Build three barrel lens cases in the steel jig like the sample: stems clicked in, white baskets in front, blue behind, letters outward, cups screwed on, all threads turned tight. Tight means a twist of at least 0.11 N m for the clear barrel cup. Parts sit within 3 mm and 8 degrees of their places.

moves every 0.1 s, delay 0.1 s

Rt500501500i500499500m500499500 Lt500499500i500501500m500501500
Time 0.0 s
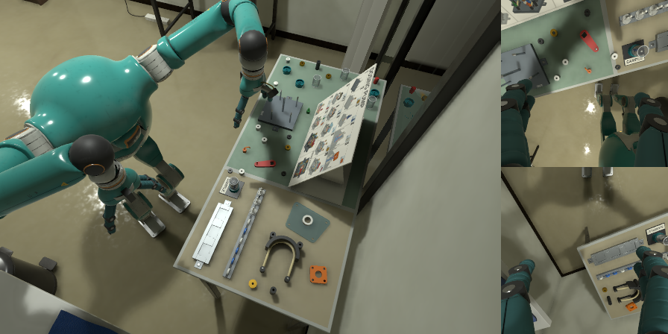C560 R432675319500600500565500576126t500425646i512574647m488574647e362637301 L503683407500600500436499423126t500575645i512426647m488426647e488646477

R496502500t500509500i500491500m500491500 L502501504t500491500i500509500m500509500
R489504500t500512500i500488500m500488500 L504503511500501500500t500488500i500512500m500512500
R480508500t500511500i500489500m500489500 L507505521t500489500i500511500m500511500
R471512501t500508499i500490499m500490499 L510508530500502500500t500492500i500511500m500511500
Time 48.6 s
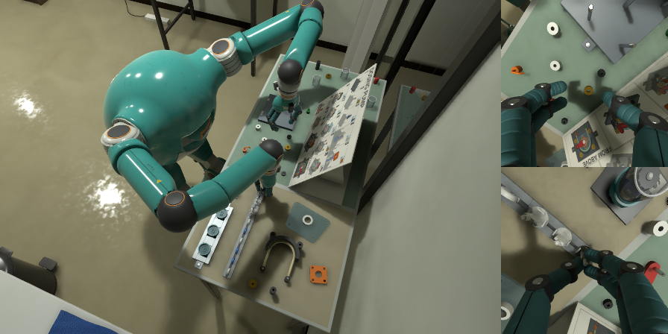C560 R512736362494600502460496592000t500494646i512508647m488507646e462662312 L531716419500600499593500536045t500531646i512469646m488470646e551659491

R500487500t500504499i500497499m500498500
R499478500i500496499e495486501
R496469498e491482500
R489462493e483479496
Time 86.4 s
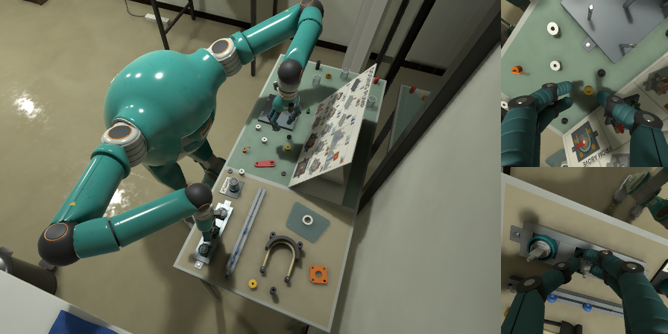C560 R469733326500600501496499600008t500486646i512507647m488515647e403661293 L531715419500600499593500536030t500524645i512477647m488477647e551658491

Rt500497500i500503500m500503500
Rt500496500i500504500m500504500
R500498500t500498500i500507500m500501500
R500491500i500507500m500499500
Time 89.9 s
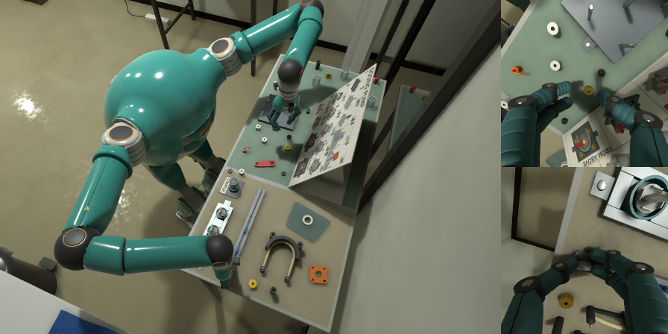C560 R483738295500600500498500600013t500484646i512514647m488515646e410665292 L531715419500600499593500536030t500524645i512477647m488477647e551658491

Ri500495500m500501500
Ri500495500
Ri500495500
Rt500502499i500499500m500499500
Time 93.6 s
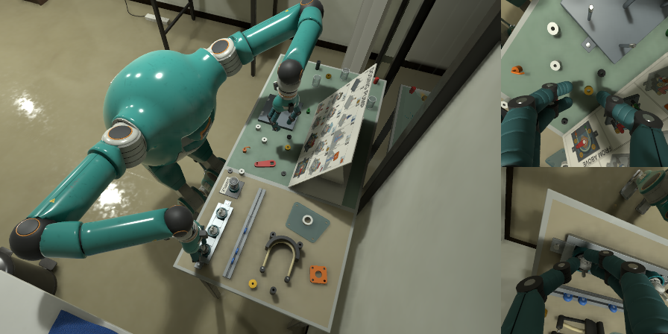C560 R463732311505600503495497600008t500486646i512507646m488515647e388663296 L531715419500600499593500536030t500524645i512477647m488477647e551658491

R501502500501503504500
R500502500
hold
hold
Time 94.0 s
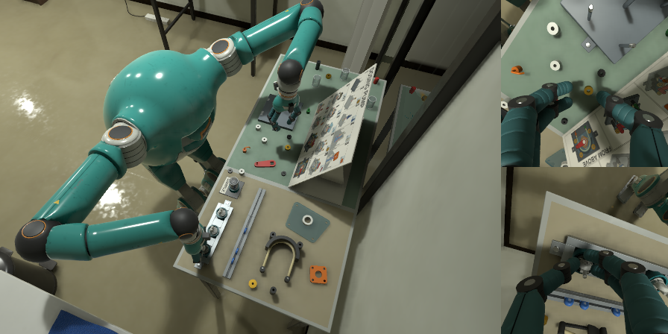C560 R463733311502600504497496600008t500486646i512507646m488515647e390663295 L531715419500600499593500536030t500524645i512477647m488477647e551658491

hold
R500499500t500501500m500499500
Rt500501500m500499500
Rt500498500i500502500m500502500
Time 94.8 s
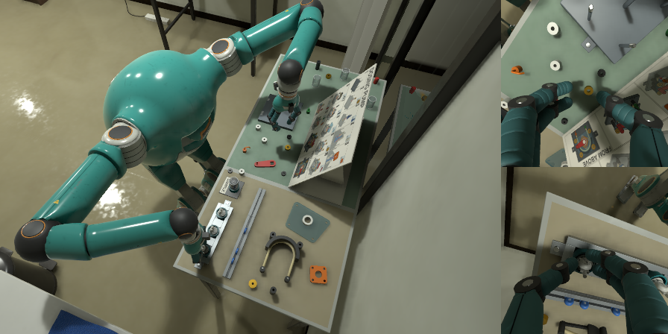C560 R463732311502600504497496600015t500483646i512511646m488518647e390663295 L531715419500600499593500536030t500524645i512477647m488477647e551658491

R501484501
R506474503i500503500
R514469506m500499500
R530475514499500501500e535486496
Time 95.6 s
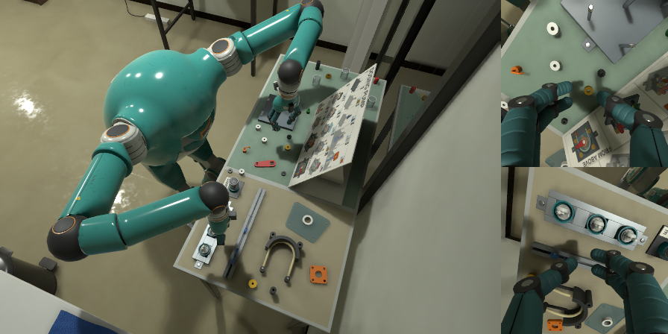C560 R486719322500600501497499600017t500482646i512516647m488516647e417656295 L531716419500600500593500536030t500524645i512477647m488477647e551658491

R530522514
R518525508
R510523504e513505501
R504517502499500500500
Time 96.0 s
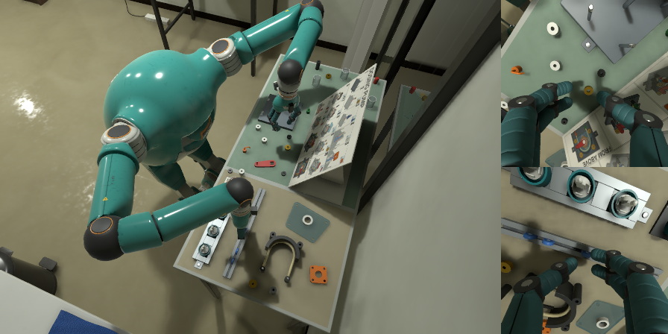C560 R496729327500600501498499600017t500482646i512516647m488516647e429659296 L531715419500600499593500536030t500524645i512477647m488477647e551658491

R501511501
hold
hold
hold
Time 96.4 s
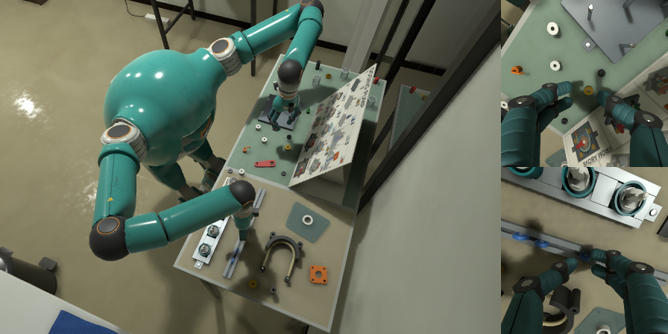C560 R496732327500600500498500600017t500482646i512516647m488516647e430660296 L531715419500600499593500536030t500524645i512477647m488477647e551658491

R500500500
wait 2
R500505500
R500511500500499500500
R500513500
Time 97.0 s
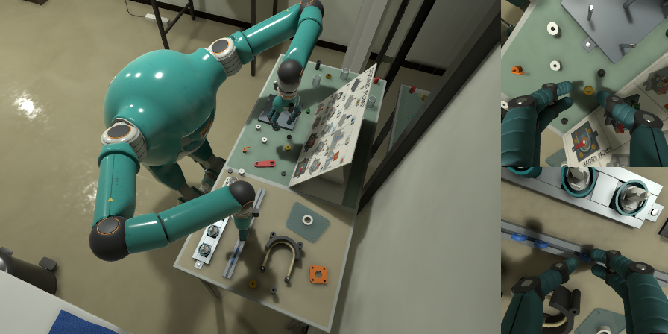C560 R496734327500600500498500600017t500482646i512516647m488516647e430661295 L531715419500600499593500536030t500524645i512477647m488477647e551658491

R501512501
R501510501
R500506500
R500502500
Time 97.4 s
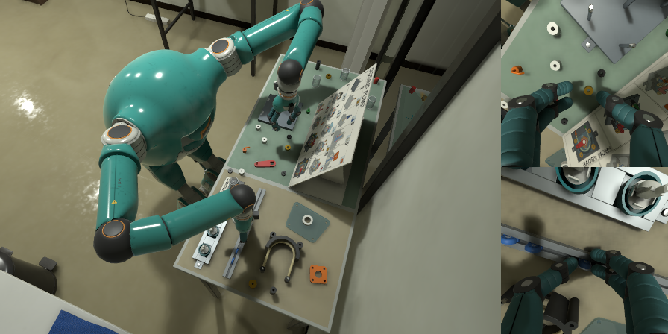C560 R496738327500600500497500600016t500482646i512516647m488516647e431663295 L531715419500600499593500536030t500524645i512477647m488477647e551658491

R500501500
Rt500501499
hold
Rt500505500i500496500m500495500
Ri500495500
Rt500504500m500495500
Rt500499500i500495500m500500499
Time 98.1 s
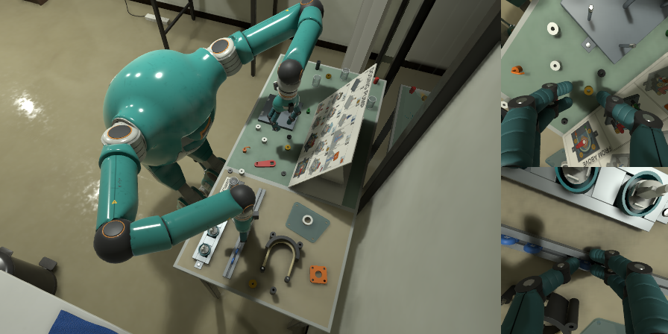C560 R496738327500600500497500600011t500486646i512512647m488514647e431663295 L531715419500600499593500536030t500524645i512477647m488477647e551658491

Ri500495500m500500499
R500501499500500500500i500495500
Ri500495500
R500501500t500503499i500499499m500497499
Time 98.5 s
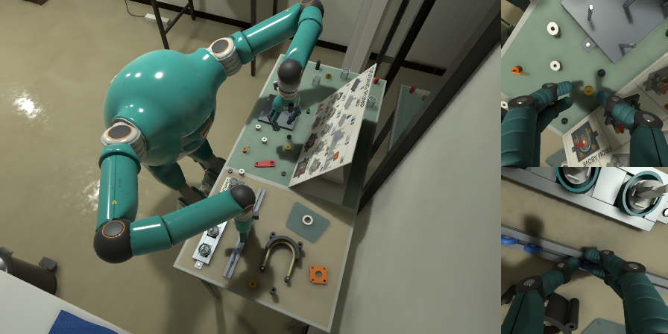C560 R496738327500600500497500600009t500485646i512508647m488515647e431663295 L531715419500600499593500536030t500524645i512477647m488477647e551658491

Rt500504499
Rt500505499i500499499
Rt500504499m500497499
Rt500503499
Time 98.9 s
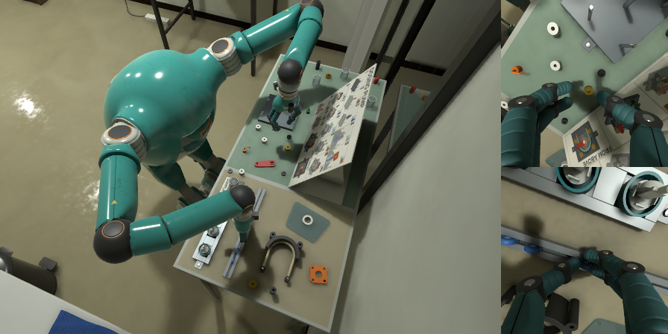C560 R496738327500600500497500600007t500487645i512507646m488515646e431663295 L531715419500600499593500536030t500524645i512477647m488477647e551658491

hold
R500500500
R500494500t500502500
R500488500500503500500t500501500m500498500
R500484500500511500500
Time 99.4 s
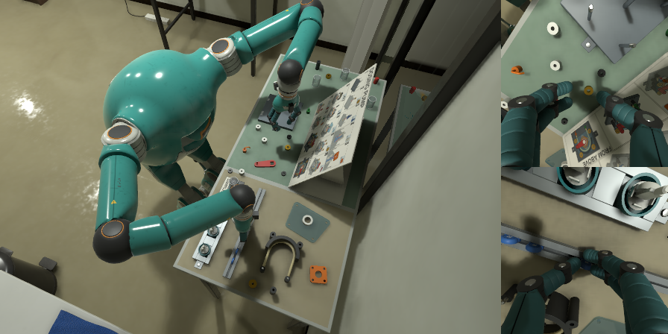C560 R496736327500600500499500600007t500486646i512506646m488515647e430662295 L531716419500600499593500536030t500524645i512477647m488477647e551658491

R499484500500521500500i500501500
R498483501500530500500e497489503
R498482502500537500500e497486504
R497484503500541500500
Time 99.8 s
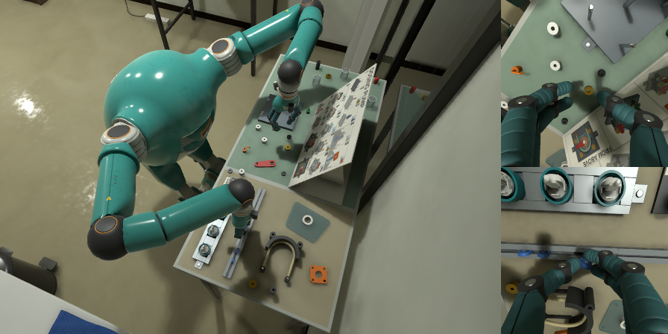C560 R495728327500600500540500591008t500486646i512507646m488515647e429657296 L531716419500600499593500536030t500524645i512477647m488477647e551658491

R496486504500543500500
R495487505500543500500
R495488505500543500500t500501499e496490503
R493490506501544500500e495488504
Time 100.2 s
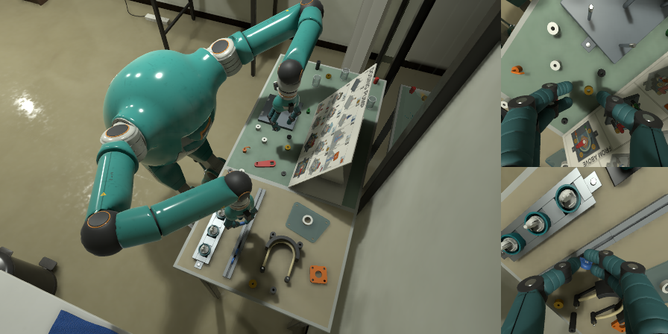C560 R493722329500600500588500548008t500486646i512507646m488515647e427654297 L531715419500600499593500536030t500524645i512477647m488477647e551658491

R492492507501544500500
R491495508500544500500
R490497508500544501500
R490499509500544501500e495493502
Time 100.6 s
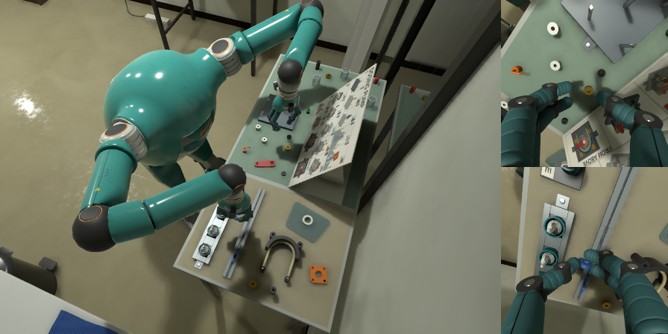C560 R489720333500600500599500484008t500486645i512507646m488515647e425651298 L531715419500600499593500536030t500524645i512477647m488477647e551658491

R490500509500543500500e495492503
R490501509500543500500e495494502
R490503509500544500500e495495501
R490506509500542500500e496496501
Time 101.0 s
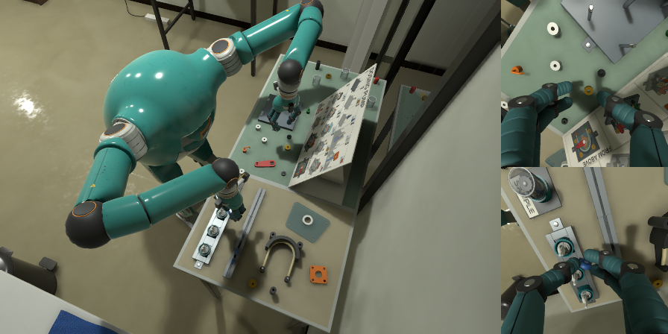C560 R485720337500600500568500426008t500486645i512507646m488515647e422648299 L531715419500600499593500536030t500524645i512477647m488477647e551658491

R491507509500539500500e497497501
R493509507500534500500e498498500
R495511505500529499500
R496511503500523500500
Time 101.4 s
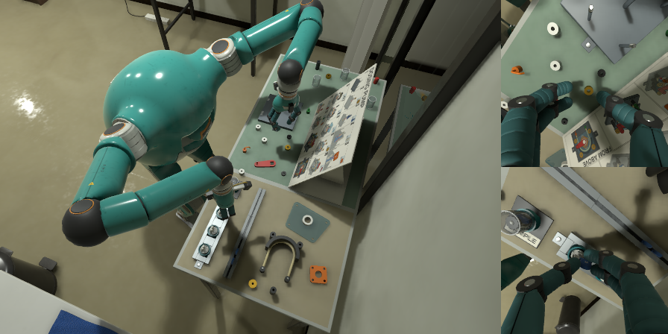C560 R482724340500600500522500402008t500486645i512507646m488515647e422647299 L531715419500600499593500536030t500524645i512477647m488477647e551658491

R498510502501518500500
R499509501500512500500
R499507500500507500500
Rt500501500
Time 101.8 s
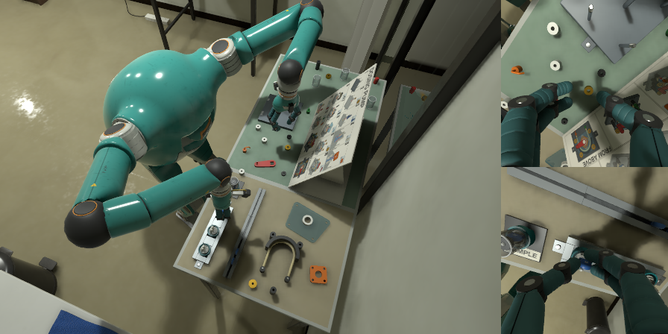C560 R481728340500600501502501400008t500486645i512507646m488515647e423648299 L531715419500600499593500536030t500524645i512477647m488477647e551658491

R500501500
Rm500497499
hold
hold
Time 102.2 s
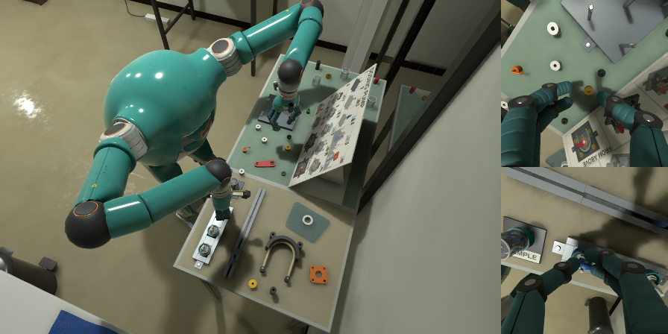C560 R481728340500600501502501400008t500486646i512507646m488515647e423648299 L531715419500600499593500536030t500524645i512477647m488477647e551658491

R500502501500498501500m500498499
R499504502501496502500
R499504502501496502500
R499504501501498503500
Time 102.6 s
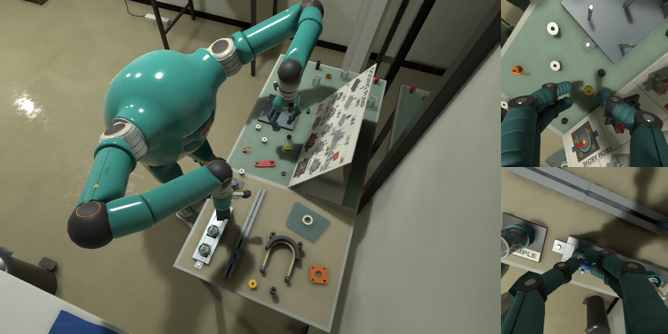C560 R481730341498600502506502400008t500486646i512507646m488514647e424649299 L531715419500600499593500536030t500524645i512477647m488477647e551658491

R499503501
R499503501
R499503500500500501500
R500503500
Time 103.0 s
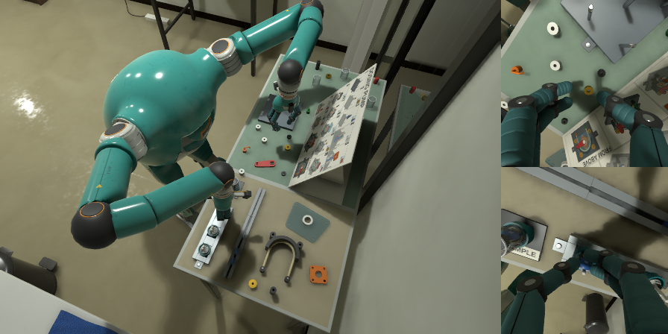C560 R480731341495600502507502400008t500486646i512507646m488514647e425649299 L531715419500600499593500536030t500524645i512477647m488477647e551658491

R500503500500500498500
R499503500499501496500
R498503500499502496500
R500502500499502497500
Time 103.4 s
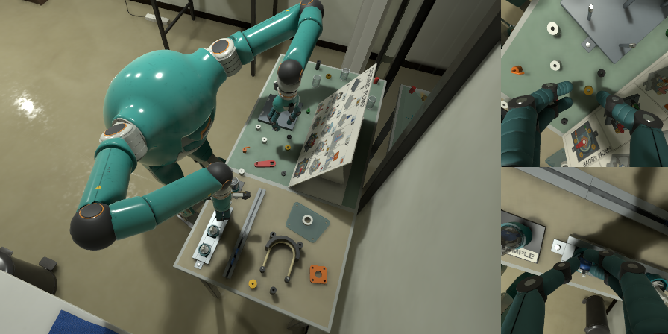C560 R480732341499600501505501400008t500486646i512507646m488514647e424650298 L531715419500600499593500536030t500524645i512477647m488477647e551658491

R500501500499502498500
hold
R499500500500500500500
hold
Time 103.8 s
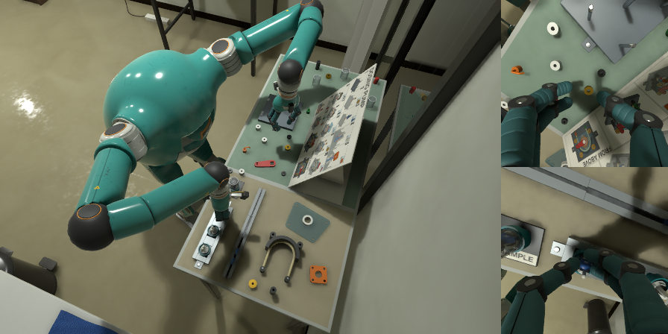C560 R480733341501600500504500400008t500486646i512507646m488514647e423650298 L531715419500600499593500536030t500524645i512477647m488477647e551658491

hold
hold
Rt500501500m500499500
R500499500t500499500m500499500
Rt500498500i500502500m500502500
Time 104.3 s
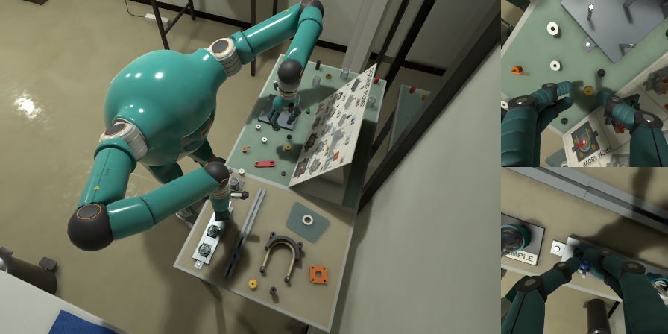C560 R480733341501600500504500400008t500486646i512507646m488515647e423650298 L531715419500600499593500536030t500524645i512477647m488477647e551658491

Rt500497500i500503500m500503500
Rt500497500i500504500m500504500
R500498500t500499500i500507500m500501500
R500491500m500499500
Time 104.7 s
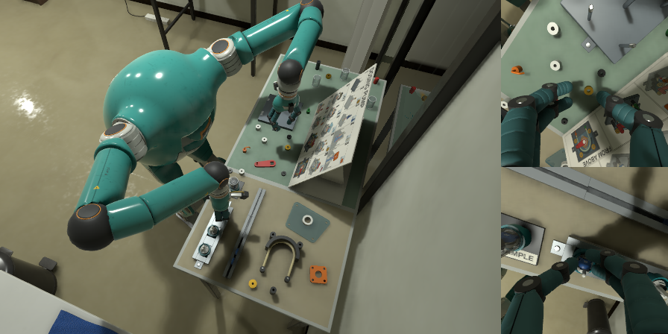C560 R480732341501600500504500400015t500483646i512510646m488518647e423650298 L531715419500600499593500536030t500524645i512477647m488477647e551658491

R501484499500499500500e495492503
R502481496500491500500e493492503
R503482492500482500500
R504487487500471500500
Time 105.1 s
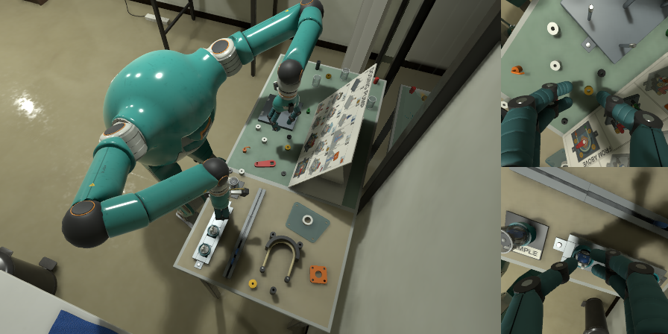C560 R480725340501600501513500401016t500483646i512515646m488516647e420647299 L531716419500600499593500536030t500524645i512477647m488477647e551658491

R505494483500463501500
R505497483500459501500e497505497
R505498484500457500500e497504498
R505499485499456500500e497505497
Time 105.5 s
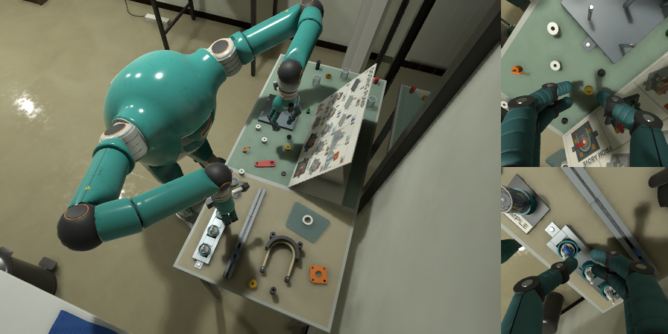C560 R483723333500600501564501423016t500483646i512516646m488516647e418649297 L531715419500600499593500536030t500524645i512477647m488477647e551658491

R505500485499456500500e498506497
R505500486500456500500e498506497
R504500486500456500500e499505498
R504500487500456500500e499505498
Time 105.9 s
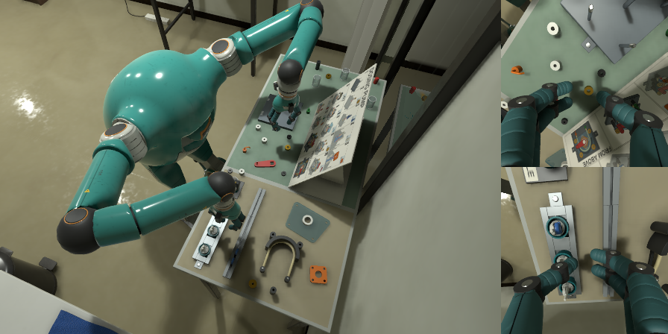C560 R485722327500600501598500479016t500483646i512516646m488516647e417652296 L531715419500600499593500536030t500524645i512477647m488477647e551658491

R504500487500456500500e500505498
R504501487499456500500e500505498
R505502486499456500500e500505498
R505503486500456500500e500506498
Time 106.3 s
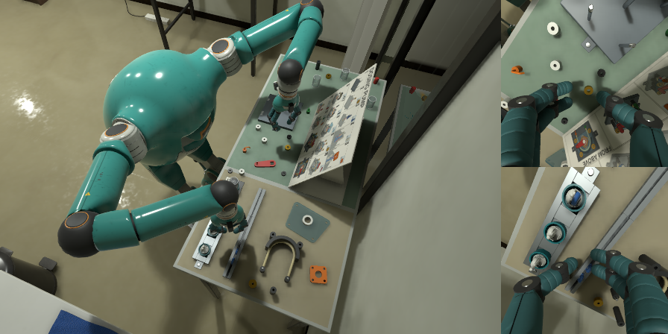C560 R486723321500600500590500543016t500483646i512516646m488516647e417654295 L531716419500600499593500536030t500524645i512477647m488477647e551658491

R505504486500456500500e500505498
R504506486500458500500e500505498
R504507488500461500500
R504509489500465499500
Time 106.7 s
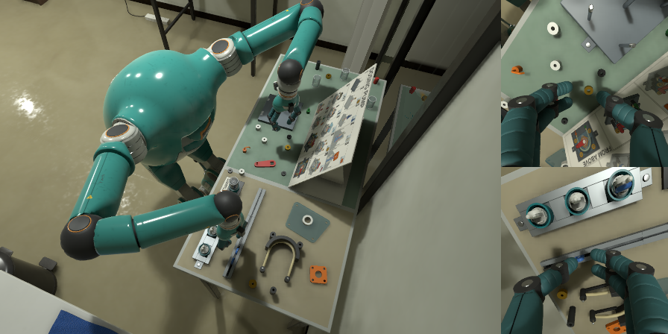C560 R488725315500600500546500589016t500483646i512516646m488516647e418657295 L531715419500600499593500536030t500524645i512477647m488477647e551658491

R503511491500471499500
R502511494500477500500
R501510496499482500500
R501509498499488500500
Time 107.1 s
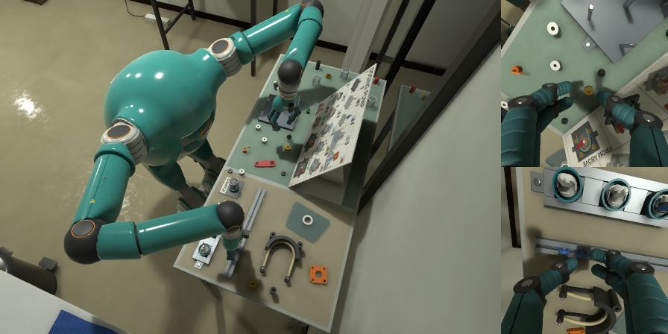C560 R490729311500600500507500600016t500483646i512516646m488516647e418660294 L531715419500600499593500536030t500524645i512477647m488477647e551658491

R500507499500494500500
hold
R500501500
hold
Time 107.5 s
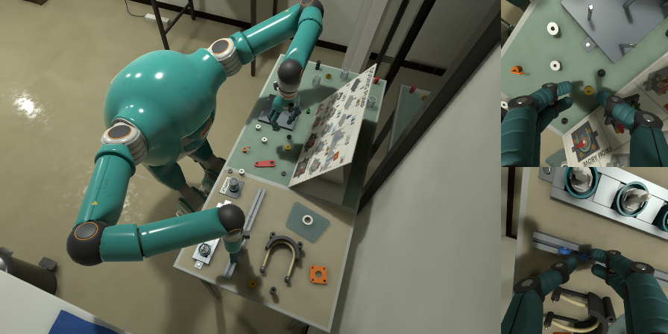C560 R490732311500600500498500600016t500483646i512516646m488516647e418661293 L531715419500600499593500536030t500524645i512477647m488477647e551658491

hold
hold
R500505500500499500500
R500510499
R500513499e502500500
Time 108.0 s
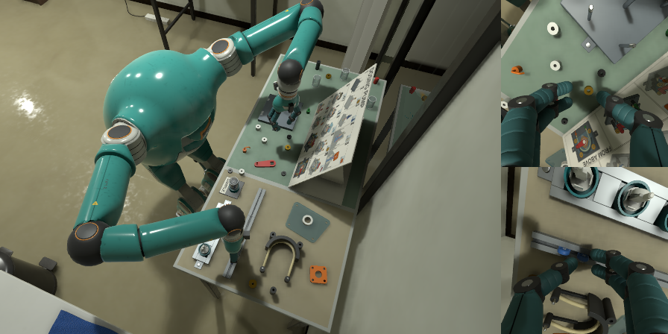C560 R490734311500600500498500600016t500483646i512516646m488516647e419662293 L531715419500600499593500536030t500524645i512477647m488477647e551658491

R499513499e501500500
R500509500
R500506500
hold
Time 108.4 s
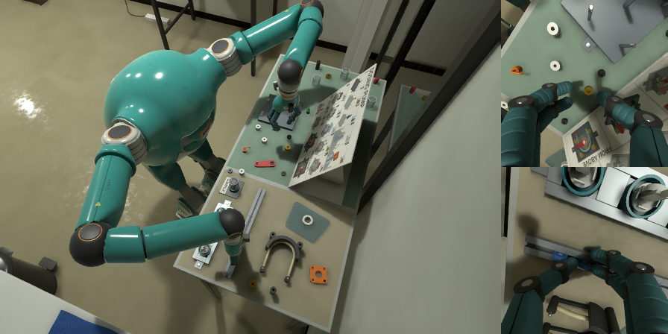C560 R490738310500600500498500600016t500483646i512516646m488516647e419662293 L531716419500600499593500536030t500524645i512477647m488477647e551658491

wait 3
Rt500506500i500496501m500494500
hold
Rt500506500i500495500m500494500
R500502500t500500499i500494499m500499499
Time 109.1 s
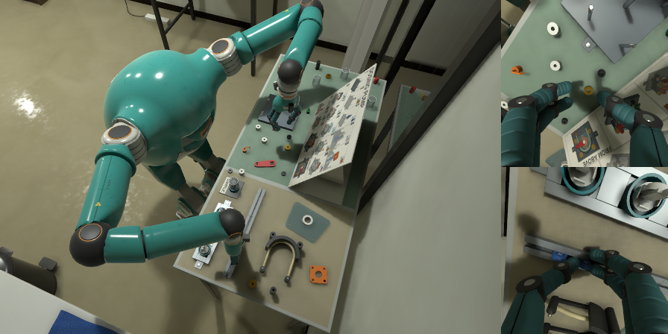C560 R490738311500600500498500600010t500486646i512513647m488514648e419662293 L531715419500600499593500536030t500524645i512477647m488477647e551658491

Ri500494500
Ri500495500
Rt500501500i500498500
Rt500504499i500499499m500496499
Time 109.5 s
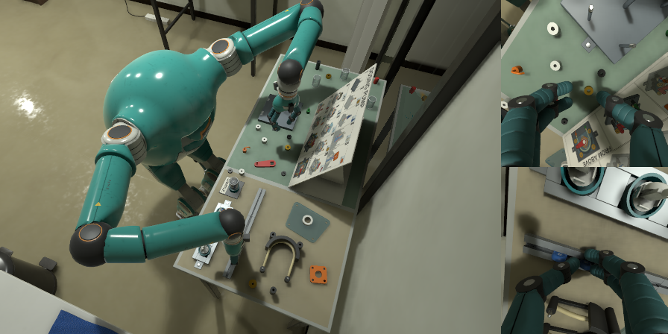C560 R490738311500600500498500600009t500485645i512508647m488514647e419662293 L531715419500600499593500536030t500524645i512477647m488477647e551658491

hold
hold
R500495500m500497499
R500488500500502500500t500503499
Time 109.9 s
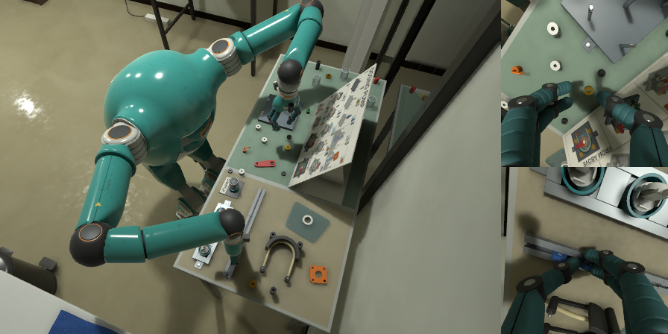C560 R490738311500600500498500600008t500486645i512507646m488514647e419662293 L531715419500600499593500536030t500524645i512477647m488477647e551658491

R500484500500511500500t500502500
R499483501500521500500
R499483501500530500500
R498483502500537500500t500502499i500501500m500498499
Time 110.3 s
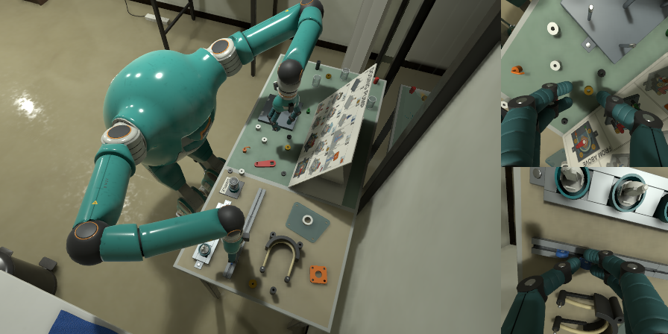C560 R489731311500600500520500598008t500486646i512507646m488514647e418660294 L531715419500600499593500536030t500524645i512477647m488477647e551658491

R497483503500541500500e497490503
R496485504500543500500e496490503
R495487505500543500500e496491503
R494489506500543501500
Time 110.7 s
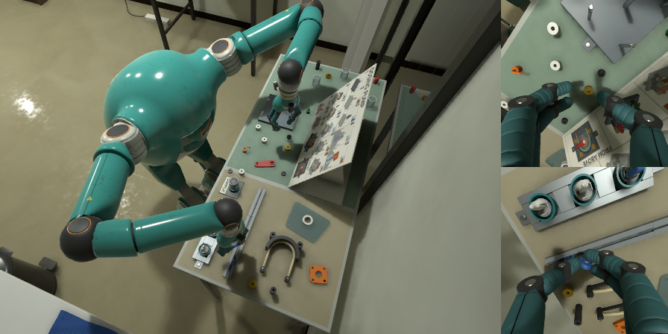C560 R488724312500600500573500568008t500486646i512508646m488515647e416656295 L531716419500600499593500536030t500524645i512477647m488477647e551658491

R494490507500544500500
R492493508501544500500
R491495508501543500500
R491496508500544500500e494495502
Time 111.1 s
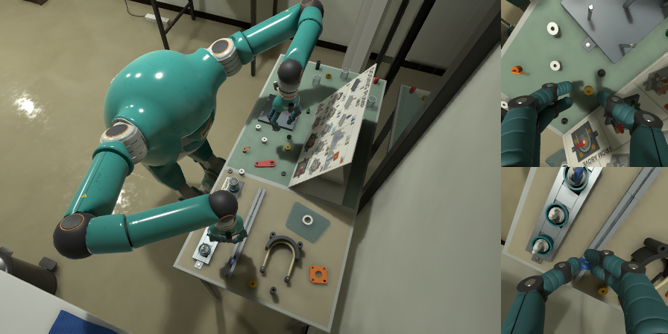C560 R485720315500600500600500508008t500486646i512508646m488515647e413654295 L531715419500600499593500536030t500524645i512477647m488477647e551658491

R491498510500544500500e494493503
R491500510500544500500e494495502
R490502510500544500500e494497501
R490503510500543500500e494498501
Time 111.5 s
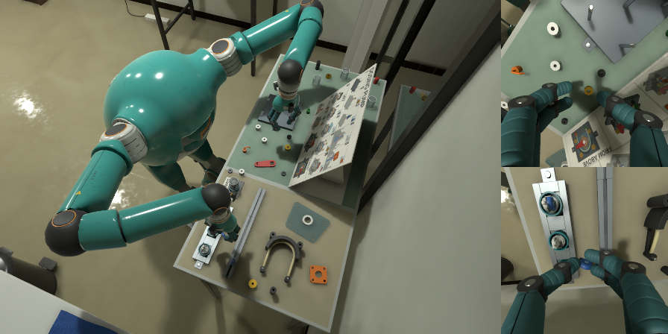C560 R481720320500600500584500445008t500486646i512508646m488515647e410652296 L531715419500600499593500536030t500524645i512477647m488477647e551658491

R491505510501541500500e494498501
R491507509501539500500
R492509507500535500500
R494511505500530500500
